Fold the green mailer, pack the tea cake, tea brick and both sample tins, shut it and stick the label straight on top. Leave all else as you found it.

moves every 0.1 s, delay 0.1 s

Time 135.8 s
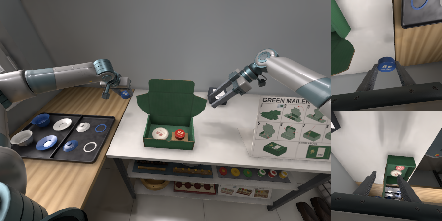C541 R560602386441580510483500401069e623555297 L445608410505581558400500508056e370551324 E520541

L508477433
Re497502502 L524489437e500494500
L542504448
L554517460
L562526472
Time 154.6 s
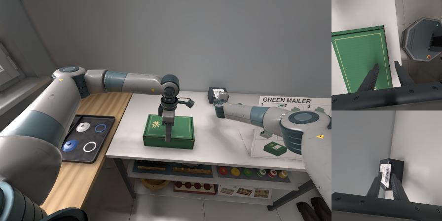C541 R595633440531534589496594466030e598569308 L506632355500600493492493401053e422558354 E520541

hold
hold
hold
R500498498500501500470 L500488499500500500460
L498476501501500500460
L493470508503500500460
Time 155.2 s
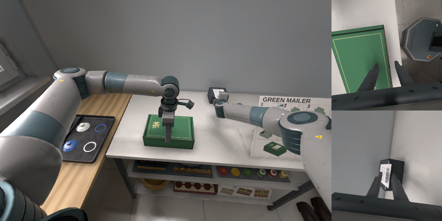C541 R595633440531534589496594466012e597569308 L506631355500600493492493401028e422557354 E520541

R500500497 L485473517505500500486
R500499492 L475478531509500500500
R499494486 L466481542513500499500
R498489479 L460482548515500499500
R498483475e522481494 L457482550516500499500e461489486
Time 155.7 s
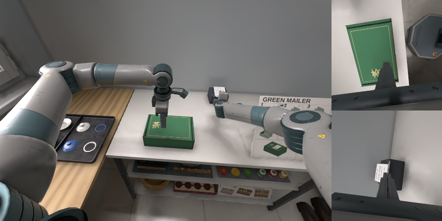C541 R595632437532533589496594466000e601566307 L497621366501600505492505400000e410551351 E520541

R494482472e521478493 L457482550516500499500e462490485
R490480471e518479494 L459482547515500499500
R481483470e512483496 L472488533510500499500
R471485469500499500500e507485498 L486493517
R463484467e502485500
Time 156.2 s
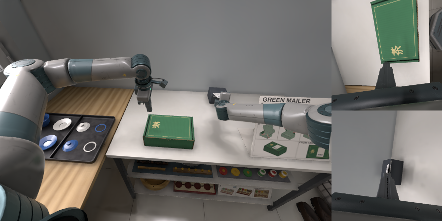C541 R590624426532534589496594466000e610557305 L480615386503597524492525403000e397548345 E520541

R458483464e499486501
R454482463e493487504 L501499499501500501500
R453482462e490487506
R452483462500499500500e488490507
R453484462e486492508
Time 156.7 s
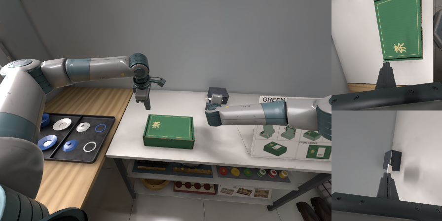C541 R571617410531534589496594466000e608550306 L480614387502597526492526404000e397548345 E520541

R453487462e482495508 Le502499501
R452491461e478499510
R451496461e474503512 L500499498
R451498461e471506512
R452502461501499500500e467508512
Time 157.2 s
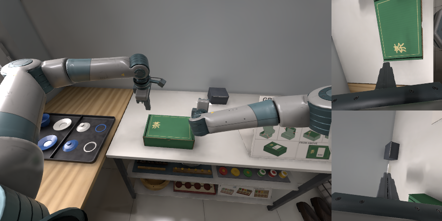C541 R550614394530534589497594466000e599550310 L480615387502597526492526404000e397548345 E520541

R452504461e467513511
R452504461e463514511 L501498499
R452505460e462517510
R452505461e460517509
R453505461500500500500e456516508
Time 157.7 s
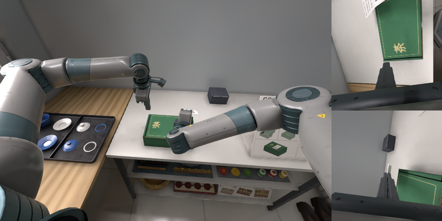C541 R529616377529533590497594466000e584555314 L480614387502597526492526404000e397548345 E520541

R453505461e455518506
R455505463e456519504
R469503474500500500500e469513502
R485501486e486506501
hold
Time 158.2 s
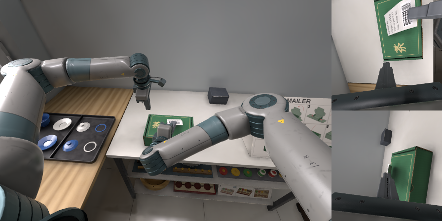C541 R511618362528533590497594466000e568561316 L480614387502597526492526404000e398548345 E520541

R500499498
hold
R500499499 L503499499
R499502504500503500500 L516503499
R498506507500505500500 L532507500
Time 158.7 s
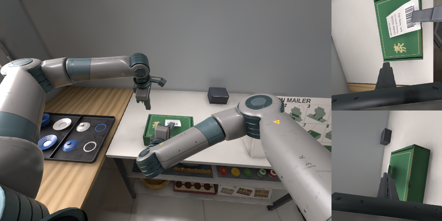C541 R511618362529533590497594466000e567561316 L481614387502597526492526404000e399548346 E520541

R498511506 L543511500
R500515502 L547511501
R500516498 L547511500
R500516496 L547511500
R500517496 L546511500
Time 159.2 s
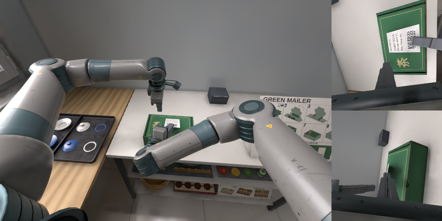C541 R510624364533534588496594466000e564567315 L499619388502597525492525404000e417551353 E520541

R500516497 L544510500
R500511498 L531507500
L516503499
hold
hold
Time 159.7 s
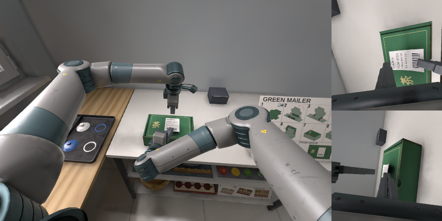C541 R510629363532534588496594466000e563570315 L513623388502597525492525404000e428553356 E520541

hold
hold
R501497498500500500513 L501499499
R500494497
R497491489
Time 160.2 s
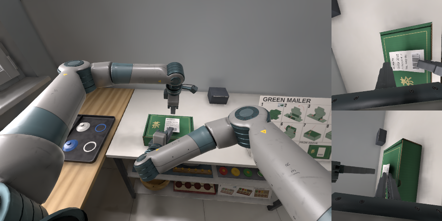C541 R510628363533534588496594466013e564570315 L513623388502597526492526404000e428553356 E520541

R494490480500499500500e496495501
R494492475499493500500
R497496475498486500500
R501500477496478499500 L501503499
R503504478494473499500 L501508498
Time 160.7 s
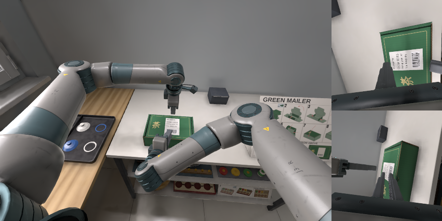C541 R508626354519536591501593463013e568566315 L513623388502597526492526404000e428553356 E520541

R505508477494470499500e549470498 L501512498
R504513478494471499500e545472496 L500513498
R503521484496479500500 L500513498
R502529493497488500500e524515493 L499512498
R501528503e520529492 L500512498
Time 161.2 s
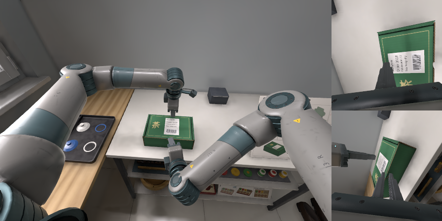C541 R509634347487542590516590460013e583560314 L513629388502597526492526404000e428557356 E520541

R502521510e515525493 L500510499
R502511509e509513496 L501507498
hold
hold
hold
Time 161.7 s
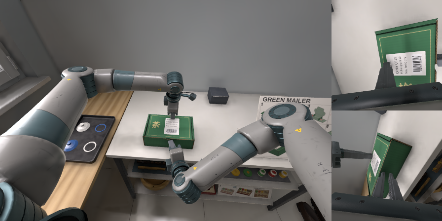C541 R509639350486543589517590460013e587566313 L513632388502597526492526404000e428558356 E520541

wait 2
L500501499
L500501495
L499502487
L499502478
L498502474
L498502472
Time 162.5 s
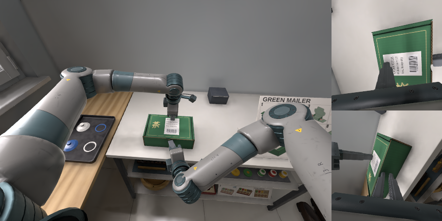C541 R509639350486543589517590460013e587566312 L512632383502596527492527404000e427559356 E520541

L498502472
L498503472
L498503472
L498503472
L498503472
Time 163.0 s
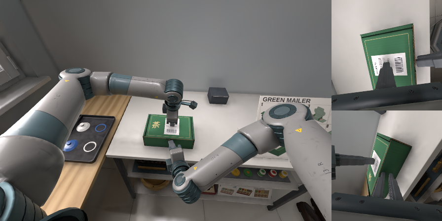C541 R509639350486543589517590460013e587566312 L511633372502596526492527404000e426560355 E520541

L498502472
L498502472
L498502477
L498501485
L499501492
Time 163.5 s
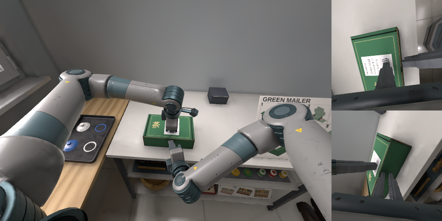C541 R509639350486543589517590459013e587566313 L511633363502596527492527404000e425561355 E520541

hold
hold
hold
R501497488500500500517 L497483505499500500530
R502495477 L492467512
R506489469 L482455518
